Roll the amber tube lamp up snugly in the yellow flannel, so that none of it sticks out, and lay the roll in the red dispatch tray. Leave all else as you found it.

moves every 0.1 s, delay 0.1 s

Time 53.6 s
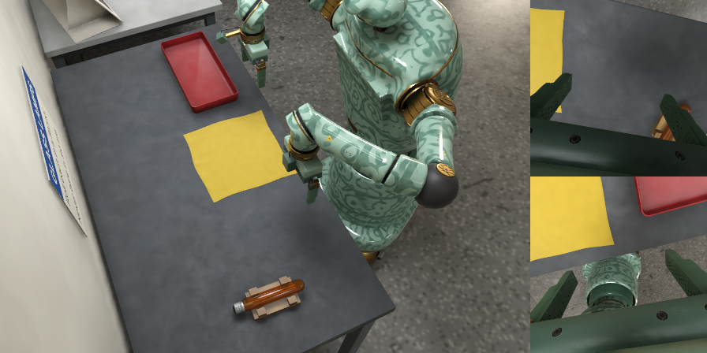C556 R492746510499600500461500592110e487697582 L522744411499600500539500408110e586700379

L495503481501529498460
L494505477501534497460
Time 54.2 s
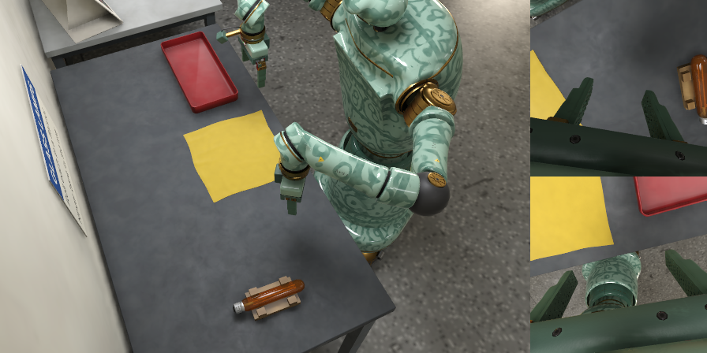C556 R492746510499600500461500592110e487697582 L518747397505600499472500404062e583706378

L494504476498535498500
L493504476498535498500
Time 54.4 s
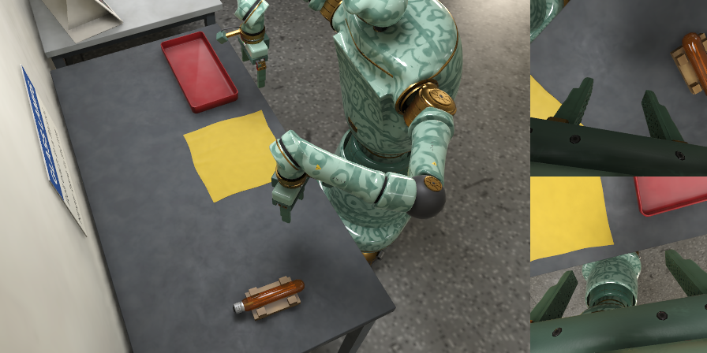C556 R492746510499600500461500592110e487697582 L517748392506600497448500414062e582709378

L493504477498535498500
L493504477497534499500
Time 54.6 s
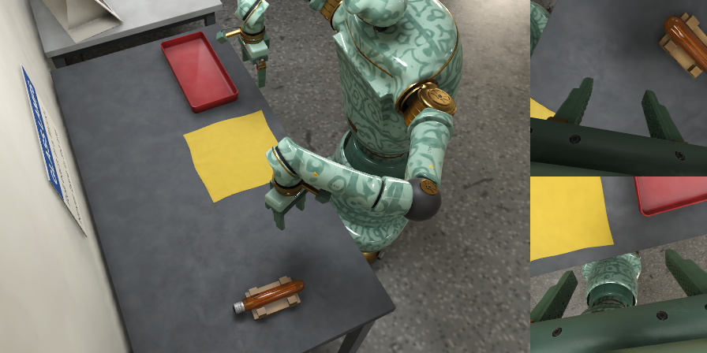C556 R492746510499600500461500592110e487697582 L515749385507600493423501436062e580713378

L492503476497534499500e497510500
L492503476497535499500
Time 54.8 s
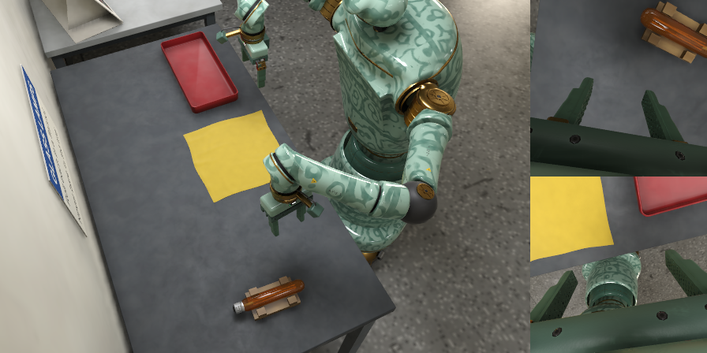C556 R492746510499600500461500592110e487697582 L513750380505599489409500458062e579715378

L492504476497535500500
L492505477497535501500
